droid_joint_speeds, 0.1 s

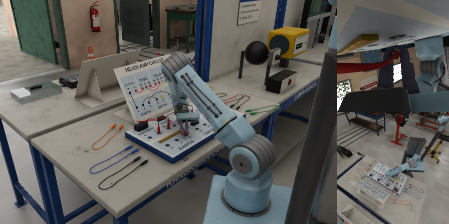R joints 29 55 -37 94 -9 117 -52, 346 -302 27, -28 72 -63, -93 -36 -1, 10. Torso joints 516. Base. Camera 112 801 666, 24 -87 -43, -96 -27 0

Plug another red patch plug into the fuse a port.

[-0.49, -0.39, -0.47, 0.46, 0.49, -1.19, 0.04, 1.00, -0.001, 0.000, 0.000, 0.00]
